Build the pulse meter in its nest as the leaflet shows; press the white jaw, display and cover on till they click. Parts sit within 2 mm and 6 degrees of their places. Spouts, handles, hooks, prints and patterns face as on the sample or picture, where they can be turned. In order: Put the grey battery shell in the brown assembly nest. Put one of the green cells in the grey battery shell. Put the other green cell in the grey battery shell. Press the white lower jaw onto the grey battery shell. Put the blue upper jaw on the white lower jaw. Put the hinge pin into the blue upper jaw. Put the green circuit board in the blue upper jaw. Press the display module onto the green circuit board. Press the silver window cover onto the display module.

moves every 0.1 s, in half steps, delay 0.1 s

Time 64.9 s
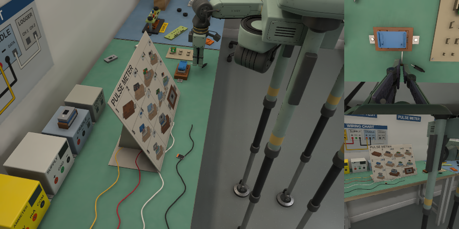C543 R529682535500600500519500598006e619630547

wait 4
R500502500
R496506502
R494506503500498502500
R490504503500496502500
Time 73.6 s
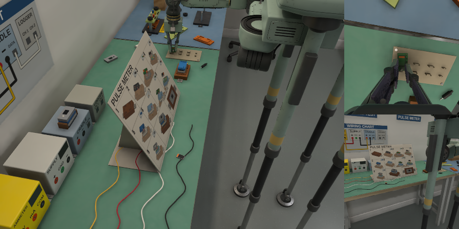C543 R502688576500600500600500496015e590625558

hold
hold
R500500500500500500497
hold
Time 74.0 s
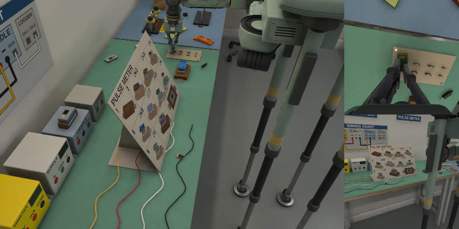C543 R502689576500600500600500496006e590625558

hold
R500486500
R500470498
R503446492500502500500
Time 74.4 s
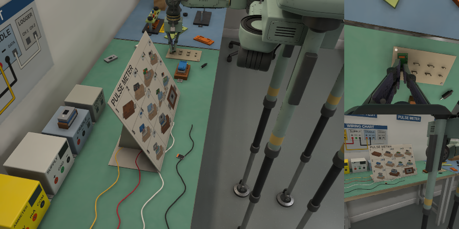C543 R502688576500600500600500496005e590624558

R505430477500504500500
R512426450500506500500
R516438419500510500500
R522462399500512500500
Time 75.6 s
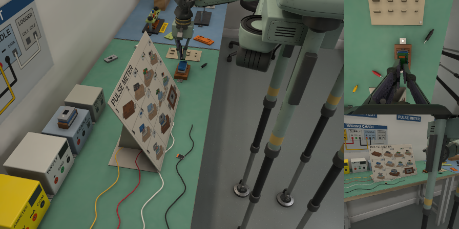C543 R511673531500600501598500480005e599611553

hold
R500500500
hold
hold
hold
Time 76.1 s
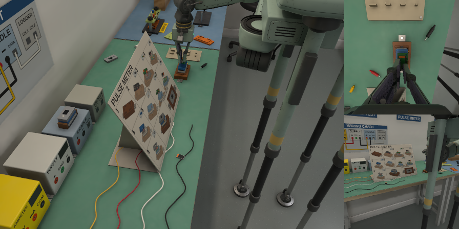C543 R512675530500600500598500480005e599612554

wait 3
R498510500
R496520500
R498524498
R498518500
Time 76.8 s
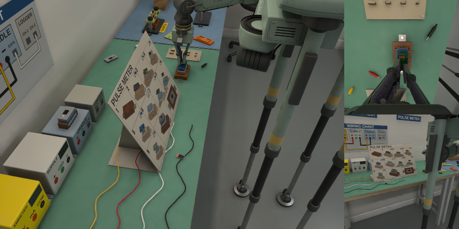C543 R511677530500600500598500480005e598613554

R500512500
R500504500
hold
hold
hold
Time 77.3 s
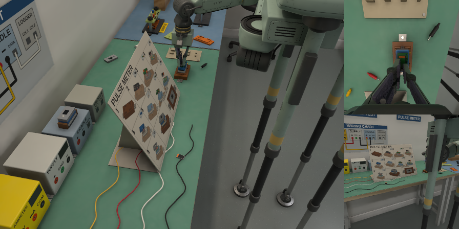C543 R511680530500600500598500480005e598614554

R500500500500500500505
hold
hold
hold
hold
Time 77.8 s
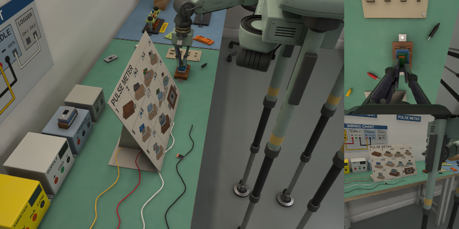C543 R511679530500600500598500480011e598614554

R500496500
R500490500
hold
hold
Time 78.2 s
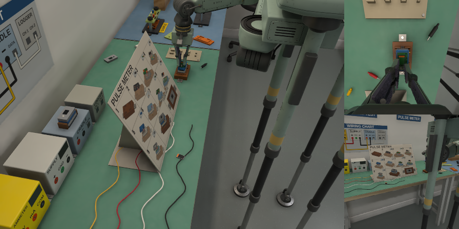C543 R511678530500600500598500480011e598614554

hold
R500486500500500500520
R500468496
R500444482500496500500
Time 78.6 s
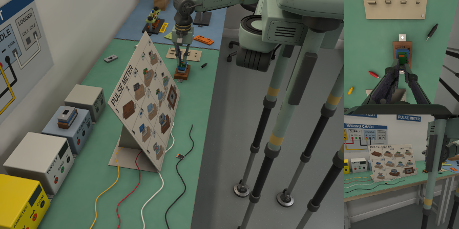C543 R511676530500600500598500480014e598613554

R501426462500492500500
R501424431500480500500
R500434407500470500500
R498448387500462500500
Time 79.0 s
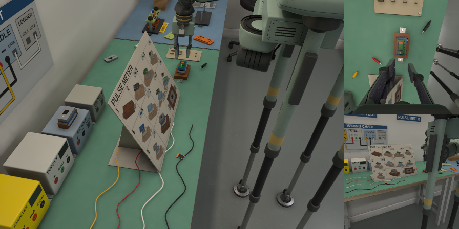C543 R511662520500600500599501490031e596607553

R495460382500460500500
R491472376498460498500
R487482377498460498500
R482492375498458498500e361494501
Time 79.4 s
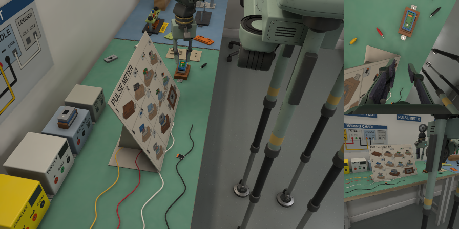C543 R510654496500600501599500517031e582600554

R480500375498460500500e346504493
R480508375498460500500e335516482
R485514379498460500500e344504461
R491524378498460500500e340520447
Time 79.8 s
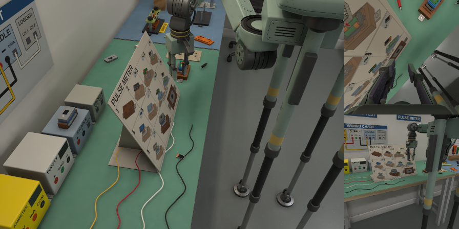C543 R506655470500600501589500545031e551598551

R497530381498460500500e348522432
R503538381498460500500
R507542380498460500500
R509544382498460500500e384510396
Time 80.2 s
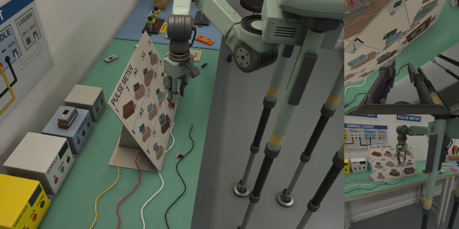C543 R506661446500600501573500568031e520600538

R508544384498460500500e385540387
R508548388498460500500e401544385
R508554390498462500500
R506562406498472500500
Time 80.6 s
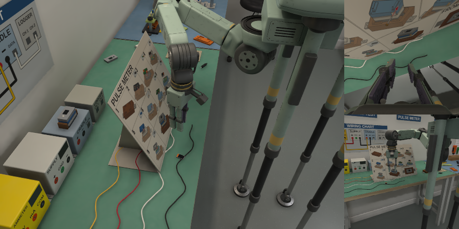C543 R508671422500600501551499586031e497605514

R506568433498484500500
R503562461
R500544486
R500524498
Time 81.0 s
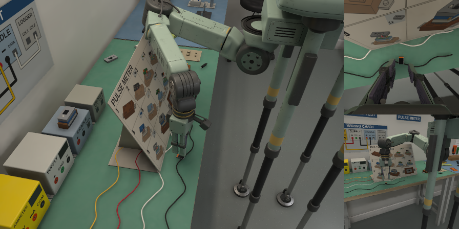C543 R509682410500600501541499591031e487610497

hold
R500500500
hold
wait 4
Re502486502
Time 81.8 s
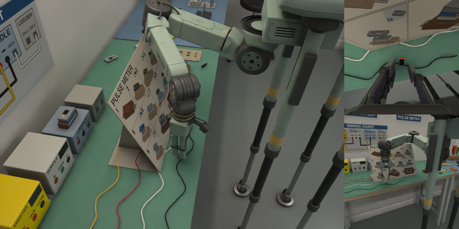C543 R509685410500600500542500591031e487612497

Re509462495
Re515442492
Re519436490
Re517444492
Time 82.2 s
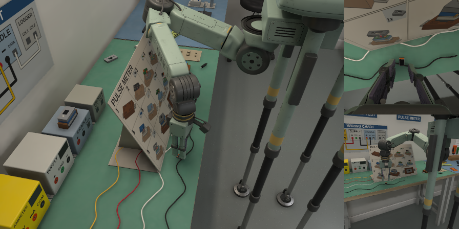C543 R509685410500600500542500591031e488605496

hold
hold
hold
hold
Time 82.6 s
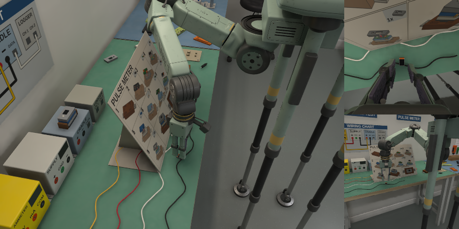C543 R509685410500600500542500591031e491598494

R498510500
R498520500e490528501
R498528500e484546502
R498530500e486540500
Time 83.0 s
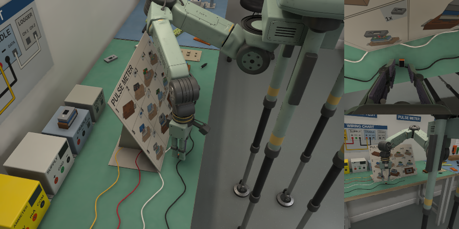C543 R508688410500600500542500591031e490600494

R500526500500500502500e490522497
R500518500
hold
hold
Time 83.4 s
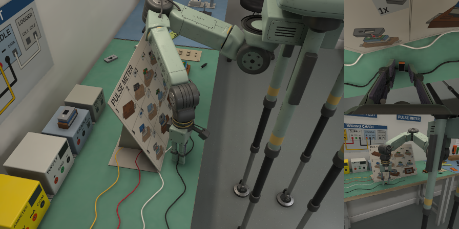C543 R508693410500600500542500591031e488606494

hold
R500500500500502500469
hold
R500500500500500500500
hold
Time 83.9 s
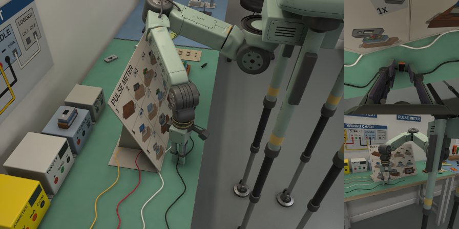C543 R508693410500600500542500591031e487606494

hold
hold
hold
hold
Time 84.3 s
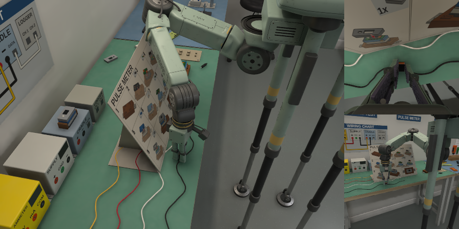C543 R508693410500600500542500591015e487606494

hold
hold
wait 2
R500492500
R500478500
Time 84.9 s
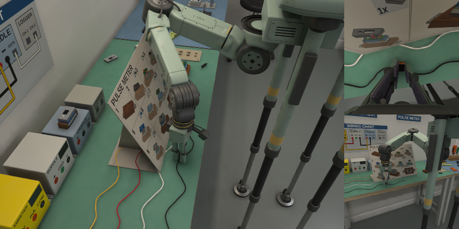C543 R508692410500600500542500591015e487606494

R500456502500502500500
R501428506500504500500e507502525
R498408518500510500500e515496540
R497400543500520498500e530484561
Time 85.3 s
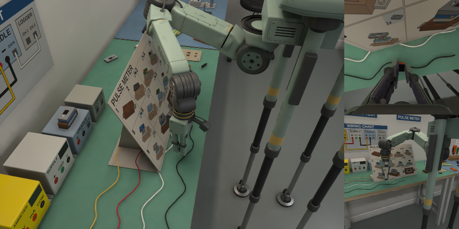C543 R508684410499600500543501590015e489604497

R495410569502530498500e535500584
R494430596502536500500e547514603
R492452610502538500500
R493462618502538500500
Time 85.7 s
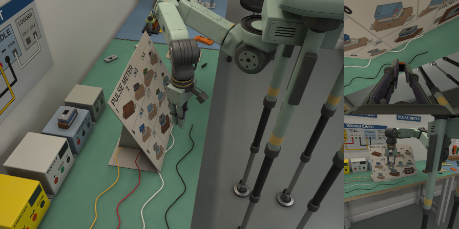C543 R507664426499600499562501579015e496604513

R493468618502536498500
R491470622502536498500e612502607
R493472620502536500500e623498595
R499476621502538500500e630508587
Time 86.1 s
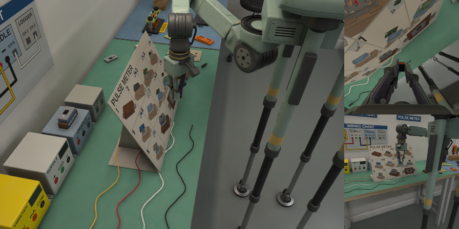C543 R505657450500600499580501560015e516606537

R505482620502538500500
R509488622502538498500
R516492625502538498500e658504551
R520498625502536500500e663498534
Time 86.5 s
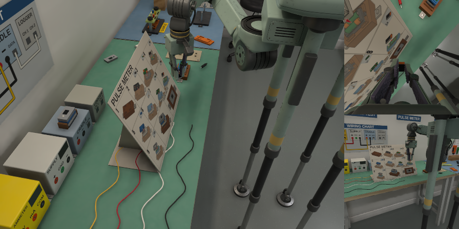C543 R507654475500600499593501537015e543610553

R520504625502538500500e658502519
R517512623500538500500e648506504
R513518623500538500500e636496489
R511526622502536500500e611508488
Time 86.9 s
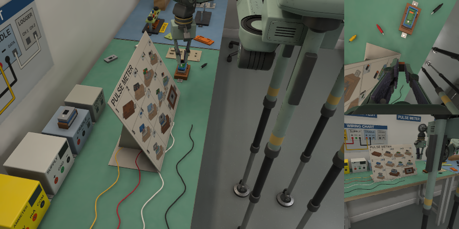C543 R510655500500600499599500511015e575611558

R507536618502536500500e581526490
R502546613502534500500e564536494
R501558603502528500500
R498568583502520500500
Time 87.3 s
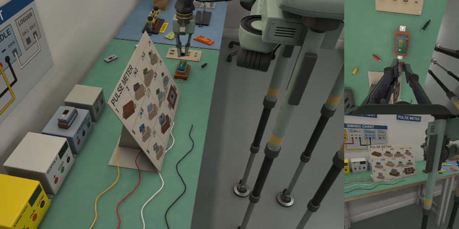C543 R512661521500600499599500489015e594615556

R499564553
R499554526502504502500
R499534508
hold
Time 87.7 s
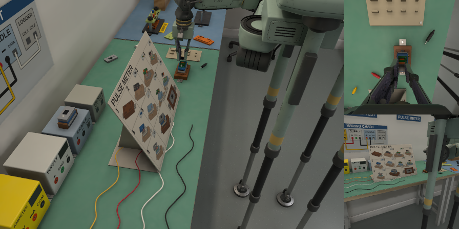C543 R512675533500600500598500480015e599622555

hold
hold
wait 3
R500510498
R502520498
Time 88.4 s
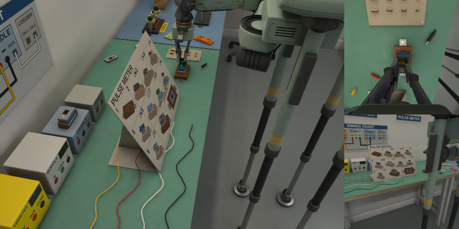C543 R512676533499600500598501480015e599623555

R502522498
R502516500
R500510500
hold
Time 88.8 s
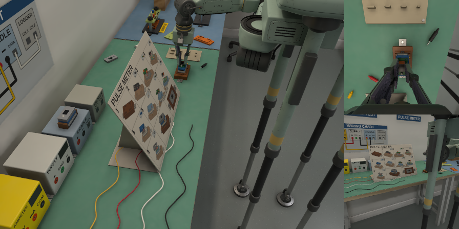C543 R512679533499600500598501480015e600625555

hold
hold
R500500500500498500510
R500500500500498500505
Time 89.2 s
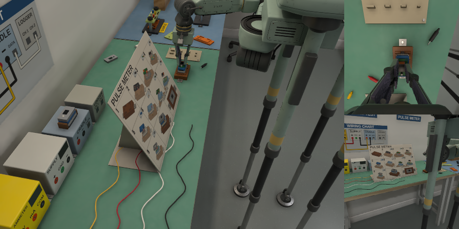C543 R512680533499600500598501480015e599625555

hold
hold
R500496500
R500490500
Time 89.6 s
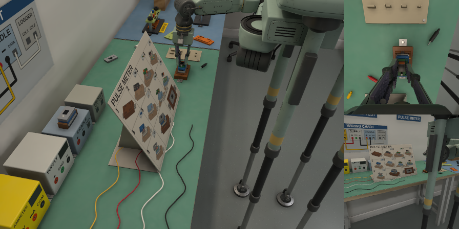C543 R512680533499600500598501481020e599625555

R500488500
hold
hold
hold
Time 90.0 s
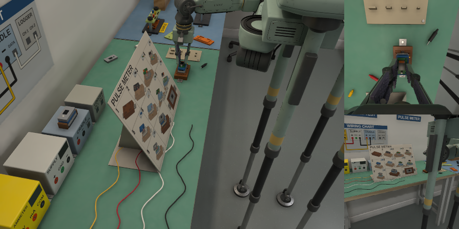C543 R512678533499600500598501481020e599625555

R500500500500500500480
hold
hold
hold
hold
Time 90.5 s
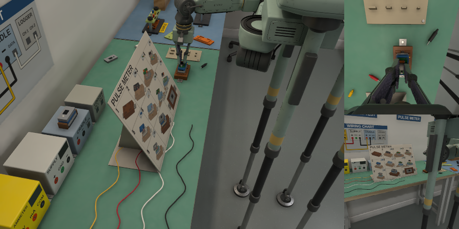C543 R512678533499600500598501481006e599625555

hold
R500500504
R503500512
R504504514
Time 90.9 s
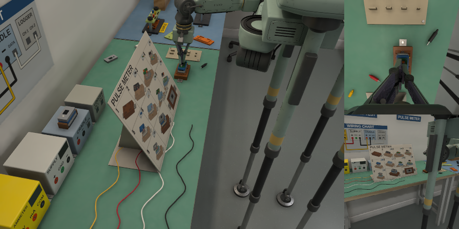C543 R512678534499600500598501481000e599625555

R501512508
R500520502
R500522500
R500522500
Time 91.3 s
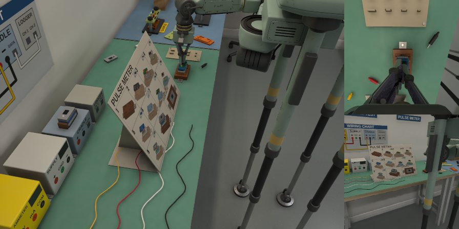C543 R512680535499600500598501481000e600626555

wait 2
R500508500
R500498500
R500496500
hold
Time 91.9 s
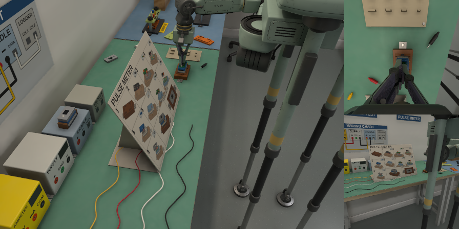C543 R512680535499600500598501481000e601625555

hold
R500498500
R500496500500500500540
R500484500500500500540
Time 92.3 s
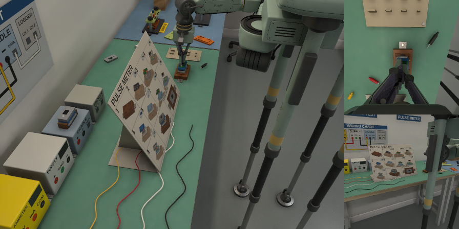C543 R512679535499600500598501481000e600625555

R494470501500500500540
R469454508500496500540
R440448518502490500540
R408460526502476502540
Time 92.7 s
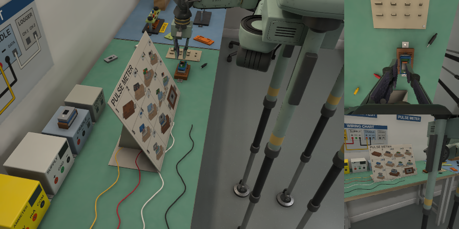C543 R508672536499600500598501483024e598622556

R391480532504466503540
R379494535504460503537
R379498535506460503500
R379500533507458505500
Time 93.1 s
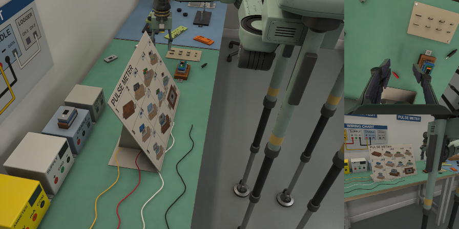C543 R486668543498600502600502507059e578619559

R379502535507458505500
R379502535508458503500
R377500536508458503500
R377500536509458505500
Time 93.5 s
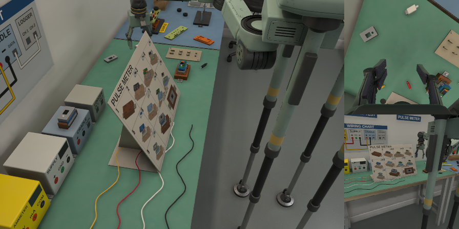C543 R461668550495600505593502536074e555619558

R379504535509460505500
R379516535510458503500
R387532534510460503500
R413556527508468503500
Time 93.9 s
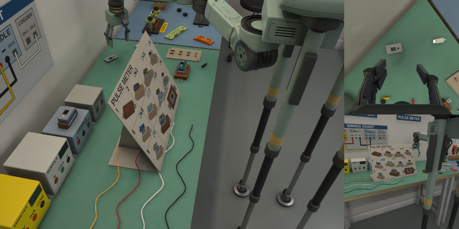C543 R436669557492599508579501561074e533619551

R444576519506478503500
R473570509504488501500
R491550505
R500526502
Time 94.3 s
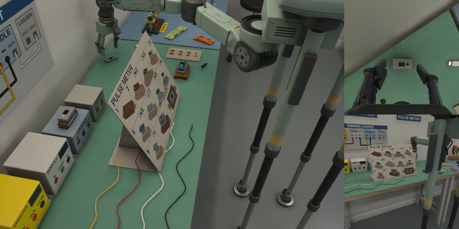C543 R426682560491599509570500572074e521626546

hold
hold
hold
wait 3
R500510502
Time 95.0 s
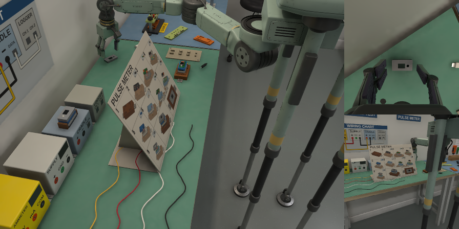C543 R426684560490599510570500571074e522627546

R500520504
R500530504
R500532502
R500526500
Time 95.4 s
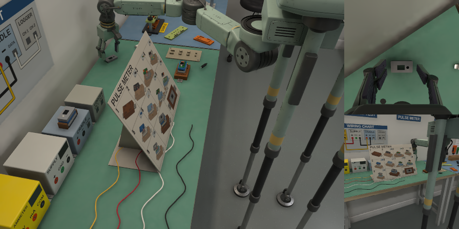C543 R426688561490599510570500571074e522629546

R500518500
hold
hold
R500500500
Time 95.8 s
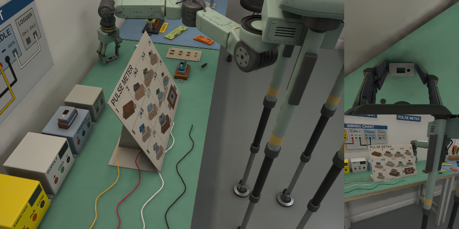C543 R426692561490599510570500571074e522631546

hold
R500500500500498502473
hold
R502500500500500500500
R500500500
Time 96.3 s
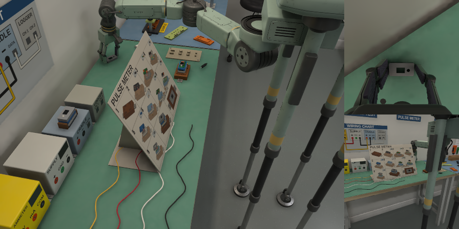C543 R426692561489599510569500572064e523631547

hold
hold
R500498500
R500486500
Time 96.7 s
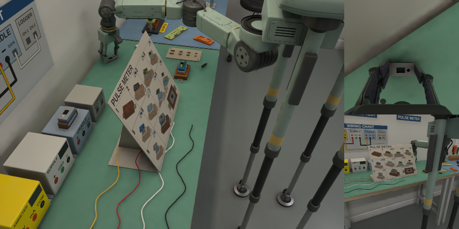C543 R426692561490599510570500572060e522631546

R502466500500502500500
R506434499500514500500
R518412496500530500500
R546406484500560500500
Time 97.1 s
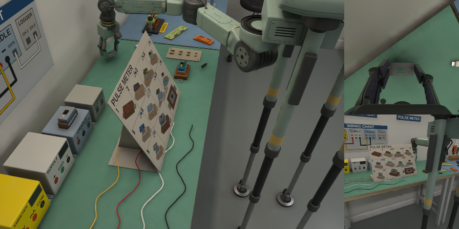C543 R427683561490599511574500567060e523627547

R579422474498588500500e554460526
R605452469498604498500
R619482465498606498500
R624498460498608498500
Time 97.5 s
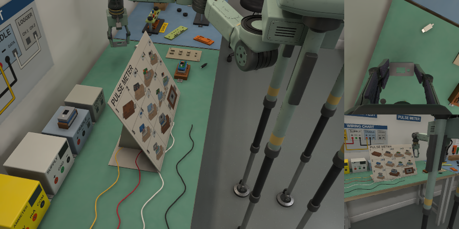C543 R444669555497599514599501512060e533619551

R624500460498606498500
R626502460496608499500e587460515
R626502460496608499500e594454510
R626502460496608499500
